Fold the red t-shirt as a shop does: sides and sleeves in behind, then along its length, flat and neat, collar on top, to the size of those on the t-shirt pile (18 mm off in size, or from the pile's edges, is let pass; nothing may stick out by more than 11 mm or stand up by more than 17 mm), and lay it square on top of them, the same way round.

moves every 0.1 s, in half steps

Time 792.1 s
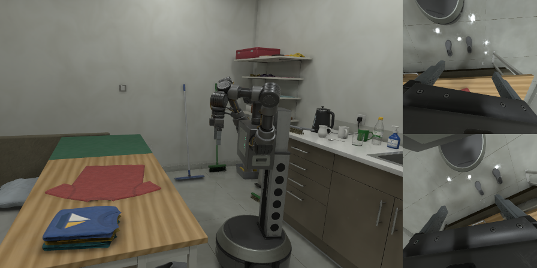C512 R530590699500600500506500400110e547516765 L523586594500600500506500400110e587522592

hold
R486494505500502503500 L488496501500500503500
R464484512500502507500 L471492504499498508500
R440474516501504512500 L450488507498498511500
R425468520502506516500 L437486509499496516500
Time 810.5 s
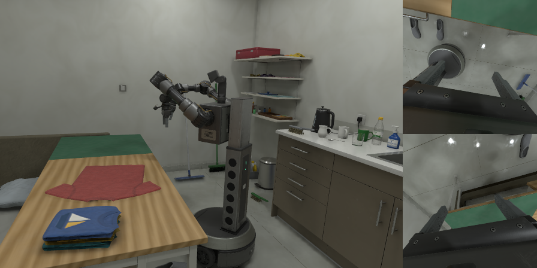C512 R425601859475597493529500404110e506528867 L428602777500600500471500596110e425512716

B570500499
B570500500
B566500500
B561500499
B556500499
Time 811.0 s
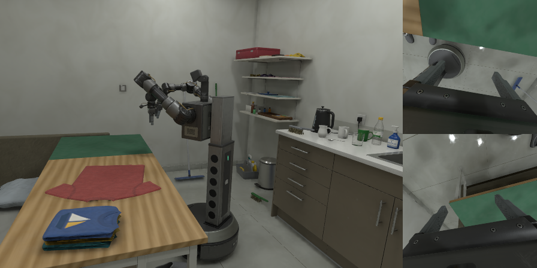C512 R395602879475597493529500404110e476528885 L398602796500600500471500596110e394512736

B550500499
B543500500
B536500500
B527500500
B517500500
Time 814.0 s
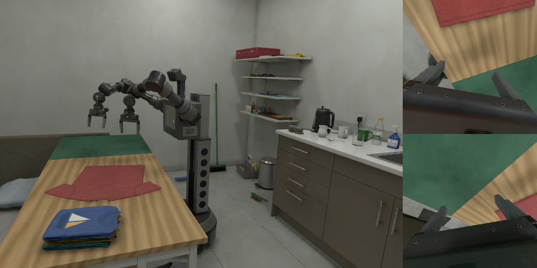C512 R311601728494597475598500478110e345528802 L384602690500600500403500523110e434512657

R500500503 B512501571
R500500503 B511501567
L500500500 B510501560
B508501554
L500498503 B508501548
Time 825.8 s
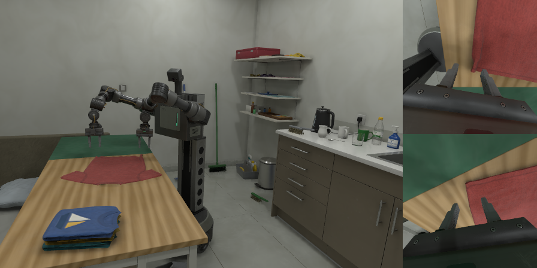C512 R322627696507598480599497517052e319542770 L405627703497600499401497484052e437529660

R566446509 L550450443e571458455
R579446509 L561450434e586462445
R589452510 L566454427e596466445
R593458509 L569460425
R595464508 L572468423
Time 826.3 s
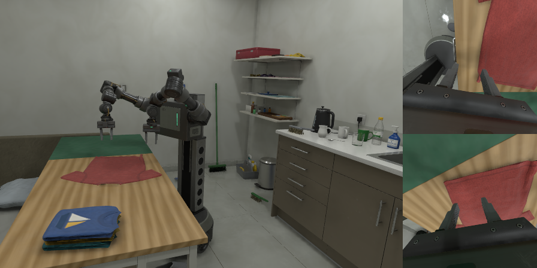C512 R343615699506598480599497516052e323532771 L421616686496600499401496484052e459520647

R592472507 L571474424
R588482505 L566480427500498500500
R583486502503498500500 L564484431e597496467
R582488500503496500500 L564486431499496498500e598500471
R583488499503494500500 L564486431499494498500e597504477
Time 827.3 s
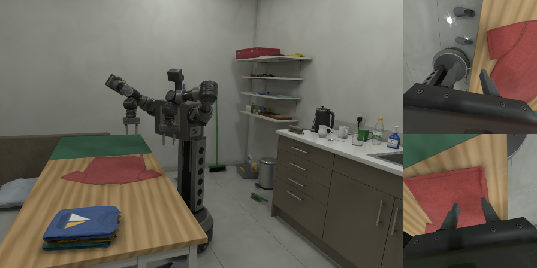C512 R386608698505599487597499526049e340520751 L454608650497600500403497475049e510523632

R576494492507488502500 L558492438499488498500e576506506
R573496491507488502500 L558494440500488497500e570502511
R571496493507488502497 L556494442500488497497e563508508
R569496492507488502500 L554496446499488498500e556518506
R565496490508488504500 L550496449499488498500e550520503
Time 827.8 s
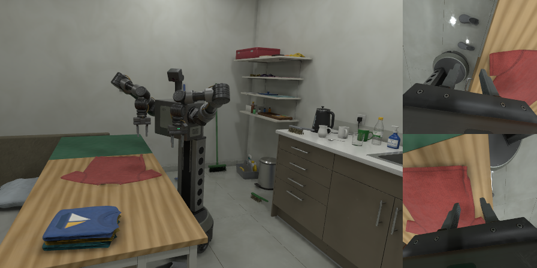C512 R404607696503600494594499535046e355517739 L468607635498600500406499465046e528526634

R560498491508488504500 L546498451499488498500e543512508
R555498490505490504500 L543498454499490498500e536508508
R550500491504490502500 L541498458499490498500e532510506
R544500493504492502500 L536498464500492497500
R539500492506492501500 L531500468500492497497
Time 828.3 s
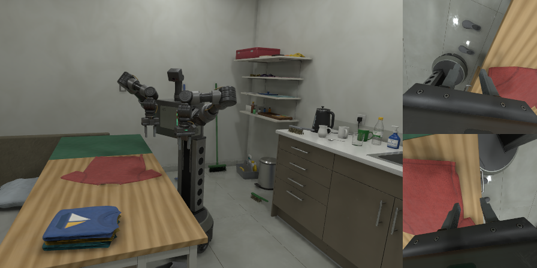C512 R417607694500600499590500543046e369515731 L478607625500600500410500457046e537529636

R524500495 L519500481500494500497
hold
R500500503500500500500 L498498501
hold
hold
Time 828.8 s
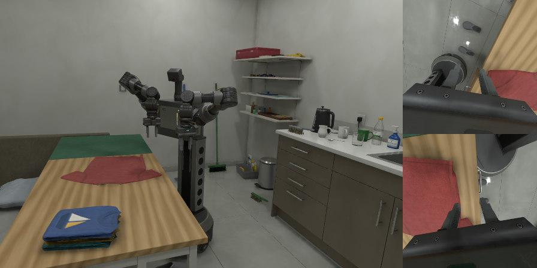C512 R419607693500600500590500545046e372516729 L480606623500600500411500455043e539531636

hold
hold
R500498500
hold
hold
B500500499
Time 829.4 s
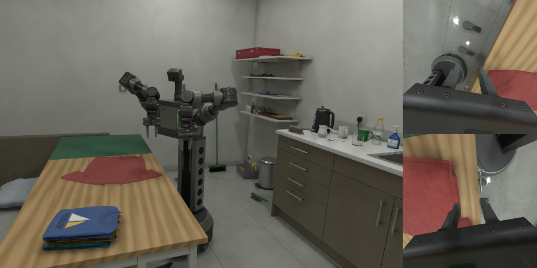C512 R419607693500600500590500545046e372515729 L480607623500600500411500455043e539531636

B500500490
B500500474
B500500455
L494498502499502498500 B500500442
R495500504 B500500435
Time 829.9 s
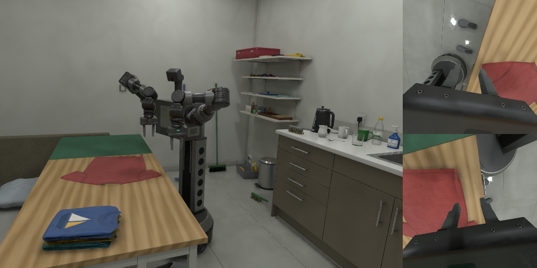C512 R411607699500600500594500534046e368515740 L463607622500600500406500466043e524531628

B500500435
L500500500 B500500443
B500500455
R502500499 B500500473
L504500499
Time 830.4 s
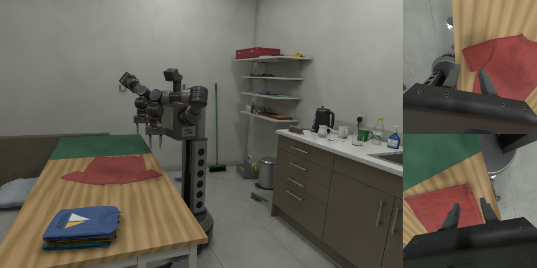C512 R399607711500600500599500516046e364515759 L435607625500600500401500484043e496530620

R503500498
L504500499
hold
hold
hold
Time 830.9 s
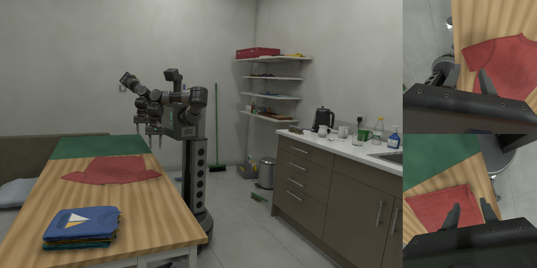C512 R399607710500600500599500516046e364516758 L436607625500600500401500484043e496531620

hold
hold
R499512498500500500497 L502504503500488500500
R498526497500500500495 L502510506498478501500
R496540495 L501516509500470503500
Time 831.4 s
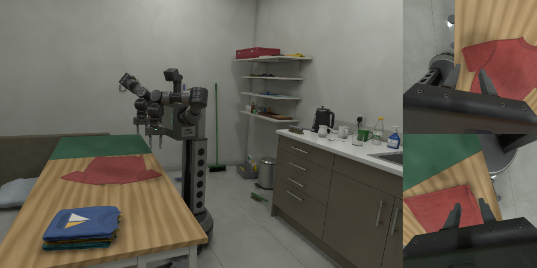C512 R399610710500600500599500516041e364517757 L436608626499600499403499475043e496531620

R496544495500498500500 L503522508500466503500
R496552495 L504532509500462503500
R498556494498498501496 L504540509498462501497
R495560494 L503550510498464501500
R496562495 L501558509500468503500e496522491
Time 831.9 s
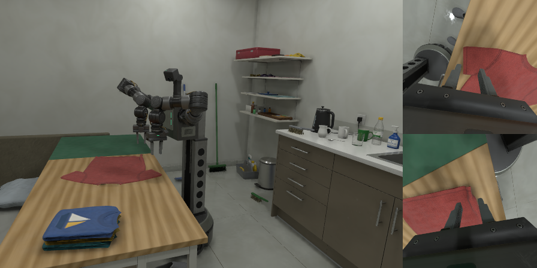C512 R398624708500600500598500517037e362526752 L437618628498600498416497445040e497536617

R498564497 L502566506500474503500
R500564497e498540477 L504568505501478502500
R499560498e497540480 L504570505500484500500
R497558500e499538481 L501570504500490500500
R500554500 L500570503e488548484
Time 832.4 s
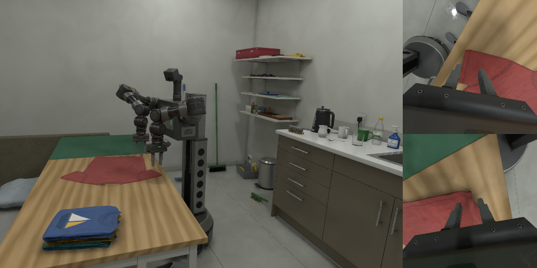C512 R398640708500600500598500517037e361537746 L437636629498600498425497433040e493544614

R500548500 L500568500e491552484
R501542502 L502566499
R500534500 L500558500
R498520501 L500534503
L500512503
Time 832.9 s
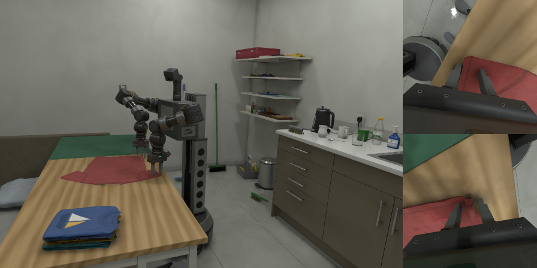C512 R397648708500600500598500517037e360544743 L437649629498600498425497434040e490553612

hold
hold
hold
R497500500500500500495 L498502497500500500495
R497498500 L496502495
R494498499 L495502496500500500495
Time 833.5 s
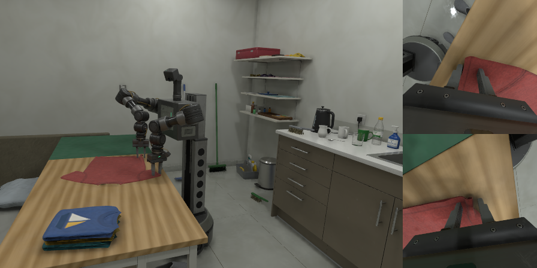C512 R397648708500600500598500517032e360544743 L437649629497600497425496434035e490554612

R496498498500500500495 L494502495
R494498499 L494502495500500500495
R494496499500500500495 L494502495
R494494499 L495502496502500499495
R496494498500500500495 L494502495
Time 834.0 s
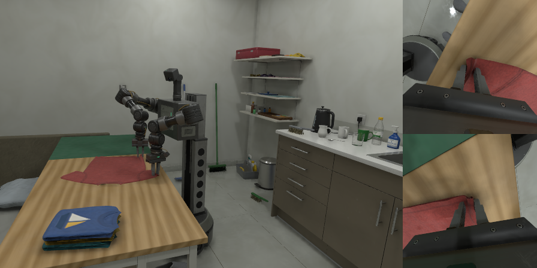C512 R396647708500600500598500517022e359544744 L436649628497600497425496433020e489553612

R494496499 L492502493500500500495
R492496499500500500495 L491502491500500500500
L495502494500500500495
R497498500500500500497 L498502497
L499502498500500500497
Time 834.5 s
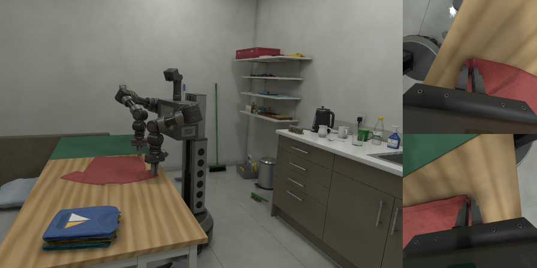C512 R395646707500600500598500517007e359543745 L434648626497600497425496433010e489553612

R500500500500500500497
L500502500500500500497
hold
hold
hold
R500496500502500499500 L500492500502502499500
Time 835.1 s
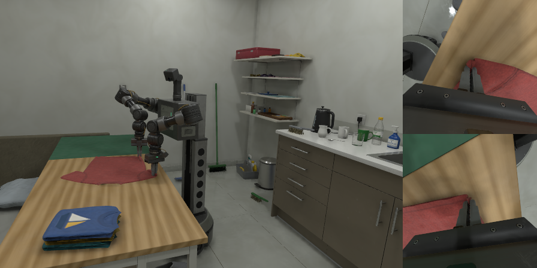C512 R395646707500600500598500517004e359543745 L434648626497600497425496433004e488553612

R500492500 L500480500500504497505
R500490500 L497468500500506497500
R498490501500500497500 L493464500500508497500
R496488501 L489462498500510500500
R494486499500500497500 L486462498499510498500
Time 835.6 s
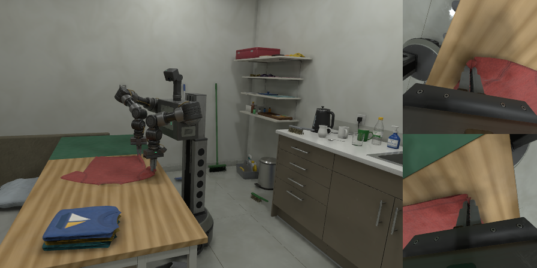C512 R394643707502600500598498517004e358542746 L432640626498600498421497438004e488550612

R494486499500500497500 L483460497500512497500
R494486499501500494500 L478458496500512497500
R490486500501500494500 L472456496500514497500
R489486498501500494500 L465456496500518497500
R486488498501500494500 L461458494500520497500
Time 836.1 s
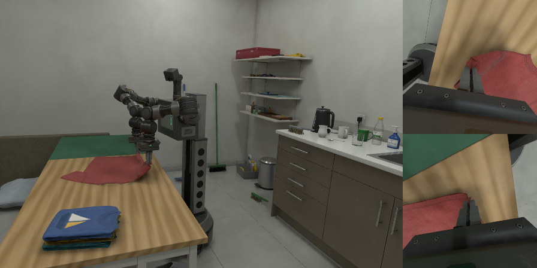C512 R392640707506600501598494517004e355540749 L426630625500600498414499449004e483543614

R486488498500500493500 L454460491500520497500
R484488499501500492500 L447462492502522496500
R483488497501500492500 L441466491501524494500
R480490497501500492500 L437470489499526496500
R478492496501500492500 L435474488500526497500e432474525
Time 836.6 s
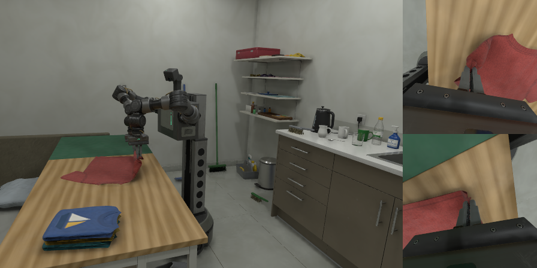C512 R388637706513599502598487517004e351540753 L412621622504600499405503468004e469536618

R478494496501500492500 L430480489500526497500e427476529
R478496496501500492500 L429486487499528496500
R476498498501500492500 L426494487499528496500
R475500496501500492500 L426500487500528497500
R476502495501500492500 L429508487500528497500
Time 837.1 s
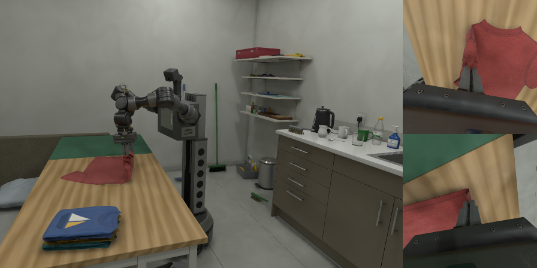C512 R382636705520598503596480517004e348541756 L393619619507600498401507491004e450533626

R479504495501500492500e494504505 L431514486499528496500
R480506497501500492500 L435520488499526496500
R480506497501500492500 L439524490500524497500
R483510497501500492500 L444528491500524497500
R486510498501500494500 L451532491500522497500
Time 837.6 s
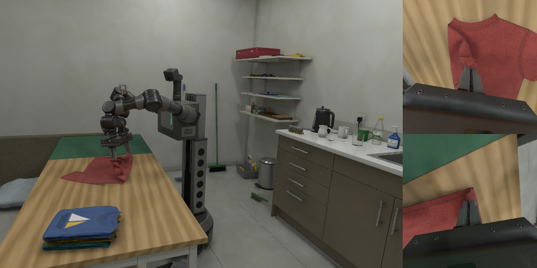C512 R377638704527596505595473517004e346544757 L378625616510599497401511513004e430538635

R487512499501500494500 L459536491500520497500
R489512498501500494500 L465538493500518497500
R492512499501500494500 L469538495499516498500
R492512499502500496500 L473540497499514498500
R492512499500500497500 L480538497499512498500
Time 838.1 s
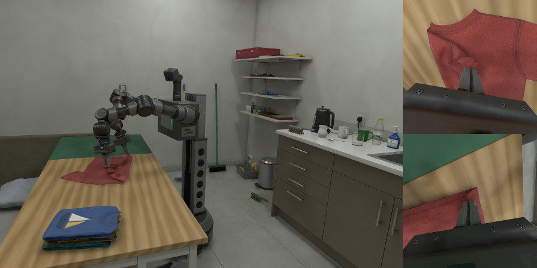C512 R374641704531595506593468516004e344547758 L369635615512599496405513527004e417548643

R494512499500500497500 L485536496499512498500
R497510500500500497500 L489534498500510500500
R500510500500500497500 L492534499502508499500
R500510500500500497500 L496530498502506499500e490536503
R500508500 L499528498500506500500
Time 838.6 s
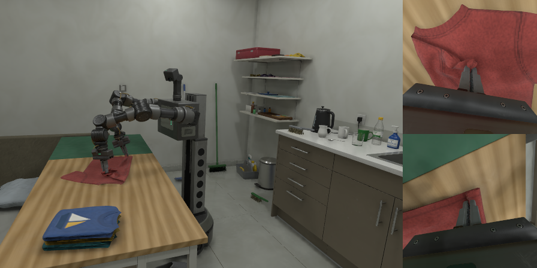C512 R373644704533594506593466516004e344550757 L367643614513599495407514534004e413556645

L500516500
hold
R501500502
hold
L500500500
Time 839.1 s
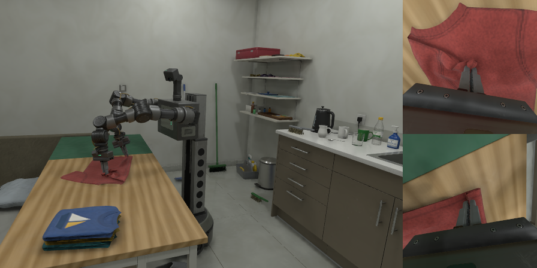C512 R374645704533594506593466516004e344550757 L367645614512599495407513535004e413558645

hold
hold
hold
hold
hold
R500500500
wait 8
R503496500 L508488501500496500500
R507490502500500503500 L518474504501490502500
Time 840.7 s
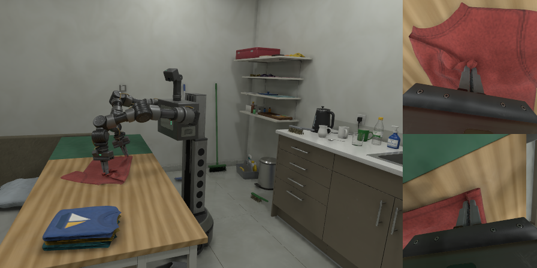C512 R374644704533594506593466516004e344550757 L368643615512599495407513534004e414557644

R511486502499500508500 L527462503502486506500
R514486502499500508500 L534460505503484508500
R514488502499500508500 L536460506503482508500
R515488504499498508500 L538460507502480506500
R517490503498498511500 L541462509502476506500
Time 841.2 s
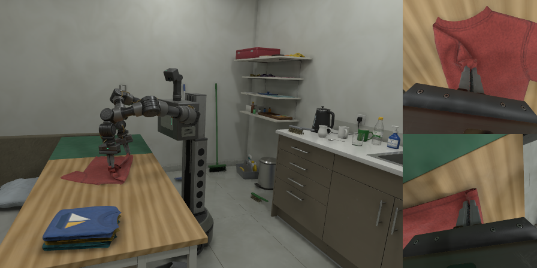C512 R377641704526597505595474517004e345546757 L376633616507600498402507519004e427547633

R521492505497500512500 L546462509502472506500
R524494505497500512500 L549464509503470508500
R524494505497500512500 L550466508500468507500e572474467
R524496505499500513500 L551472510499468506500e570470474
R524498505499500513500 L553478511501470504500e568474478
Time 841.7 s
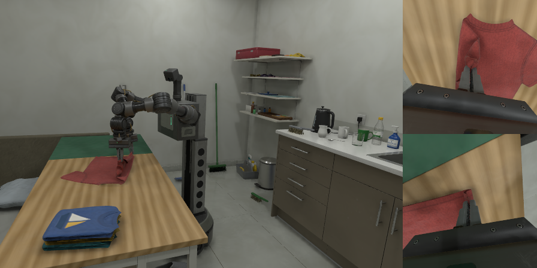C512 R383640705515599503597485517004e348543755 L389625618501600499400501492004e446540624

R524500505498500511500 L558488512502472503500
R522502504497500512500 L563498511501474502500
R521504502498500511500 L564506510500476500500
R520506503498500511500 L563508511500480500500
R518510504499500508500e521494482 L563512511502482499500
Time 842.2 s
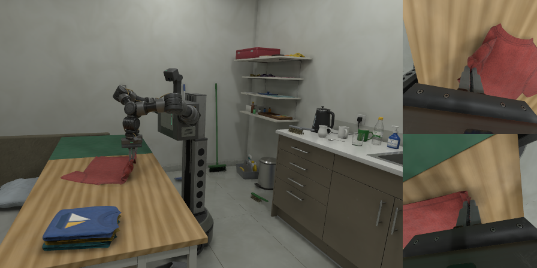C512 R388641706505600501598495518004e353541750 L405626621499600500404499472004e462540618

R518512504499500508500 L558516512502484499500
R515512504499500508500 L553518511500486500500
R511510502 L543516508500490500500
L515512504500498500500
R496500501500500497500 L487510499500506497500
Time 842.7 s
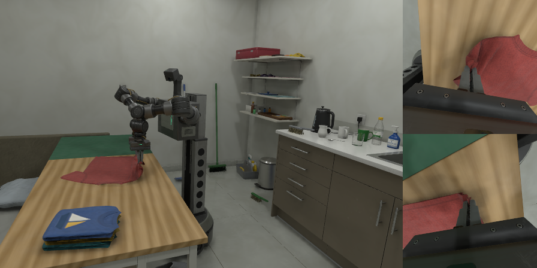C512 R391643707500600500598499518004e357541747 L414629623499600500407499464004e473544615

R490498500501500494500 L468508496499512498500
R487498499500500493500 L461508494500514500500
R489500498501500492500 L458508493500516500500
R489498498501500492500 L457510492500518500500
R489498498501500492500 L454512491500520500500e455496513
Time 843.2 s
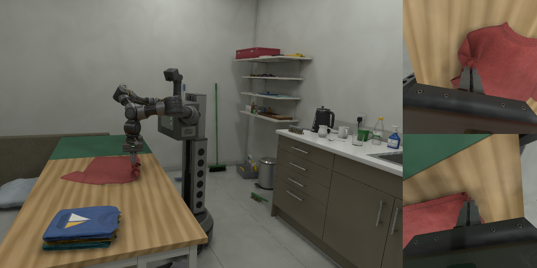C512 R388643706507600501598493517004e353542750 L404632621501600500403501478004e463544617

R487500499501500492500 L454514491499520498500
R487500499502500489500 L455514493499522496500
R488500497502500489500 L455516493500524493500
R489502498502500489500 L454518491500524490500
R489502498502500489500 L455518493500524490500
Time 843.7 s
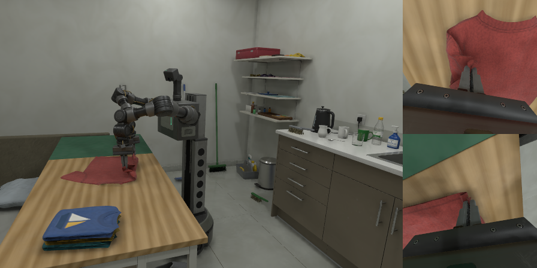C512 R385643706517599503597483517004e349544753 L392636619507600500400507497004e447545622

R487502499503500488500 L455516493500524490500
R489504498503500488500 L455514493500524493500
R489504498502500489500 L457514492498524494500
R489504498500500490500 L460514492498524494500
R492502499501500492500 L458514493499522496500
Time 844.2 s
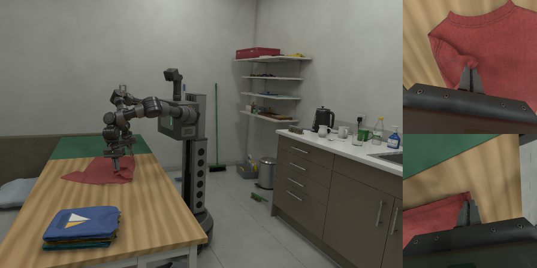C512 R382644705526596504595473517004e346548756 L382640617513599498403513518004e430548631

R492504499501500492500 L458514493499520498500
R492506499501500492500 L460514492499518498500
R492506499501500492500 L462514493500516500500
R492504499502500493500 L466514495500514500500
R492504499501500494500 L472510496498512501500
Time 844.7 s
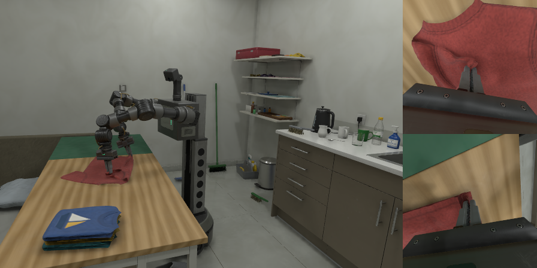C512 R380645705533594506593467517004e344550756 L372644615513599496406514532004e419553639

L483506497
L493502498
hold
hold
hold
hold
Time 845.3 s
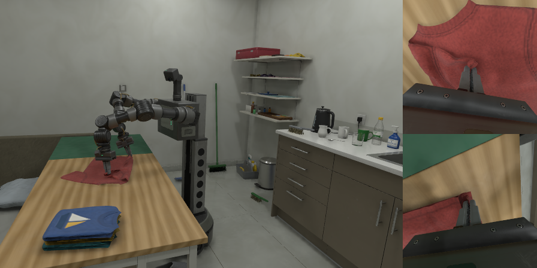C512 R380645705533594506593466517004e344551757 L370644615513599495407514533004e417555641

hold
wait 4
R496498501500500507500 L498500501501502502500
R493496500498500514500 L496502501502502506500
R489496498496500522500 L496502501504500509500
R488496497496500528500 L494502499505500511500
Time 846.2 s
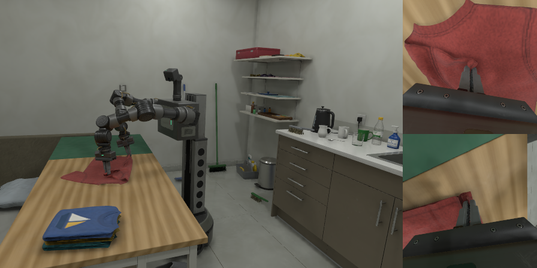C512 R378645704523597504596477517004e345548756 L370644615509600497406509534004e419555639

R486500498495500531500e527468483 L493504500505500511500
R486502498494500529500 L493504500504500512500e524508475
R486504498494500526500 L494502502503500510500
R489506498495500521512 L494502502501500509512
R487506499497500512500 L491502501
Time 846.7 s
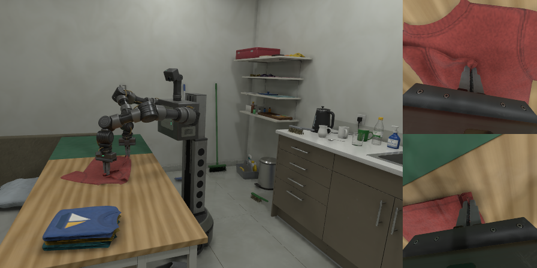C512 R375645704501600500598499517011e351543752 L368645615500600499406500534004e424555634

R486504498499500506524 L486500505501500502524
R483500497 L485500506
R486500498502500499512 L485500506500500500519
R486500498 L486500505
R486500498500500500500 L488500504
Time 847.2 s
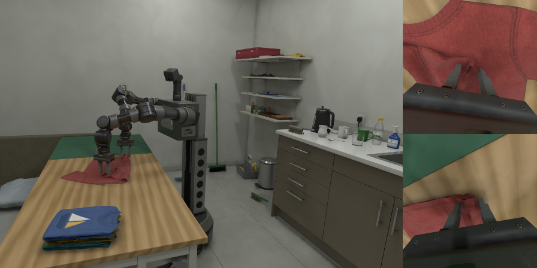C512 R371646703500600500598500517040e351543752 L365645616500600500406500534040e421557636

L492500503
hold
hold
hold
hold
hold
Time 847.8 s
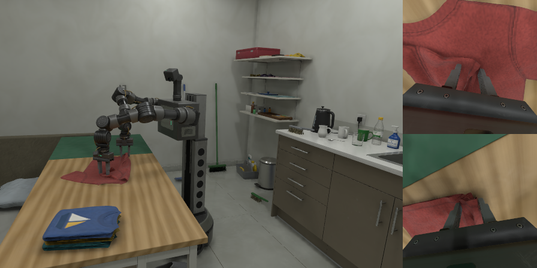C512 R371646703500600500598500517040e351543752 L364645616500600500406500534040e420557637

hold
hold
hold
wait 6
R500490500 L500474500
R500478500 L500448500
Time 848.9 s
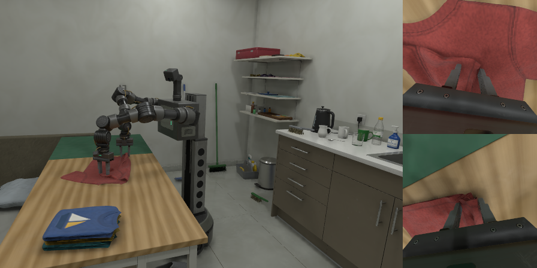C512 R371645703500600500598500517040e351543752 L364644616500600500406500534040e420556637

R500468500 L501430502
R501466502 L504432502500498500500
R500462500 L506430498500494500500
R500462500 L511430492500488500500
R501460504 L521432487502482499500
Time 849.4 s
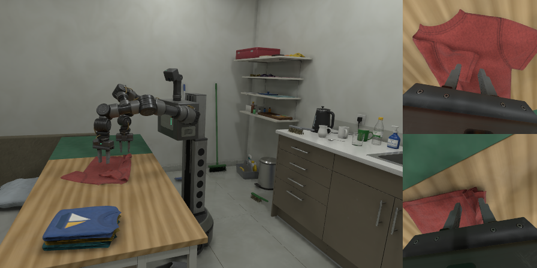C512 R370636703500600500598500517040e351537754 L365626616500600500405500530040e423545638

R501462512500500500503e505466516 L527436486502476499503
R501464519 L534442482500470500500e531456492
R502468526 L537450480500464500500e541458488
R504470529 L542462479500462500500
R502474530 L541472478500462500500
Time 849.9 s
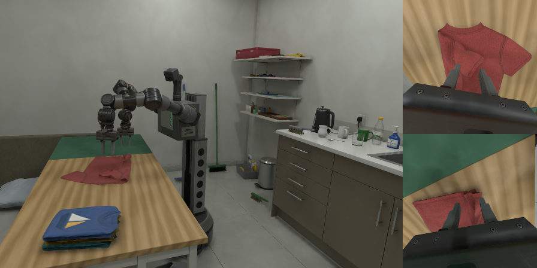C512 R371628708500600500598500517043e351529760 L373613611499600500400499503043e431536636

R503478528 L538484477500466500500e533486481
R502484523 L531490482500470500500e528486487
R502490516 L520496490500482500500e515488494
Le505496496
hold
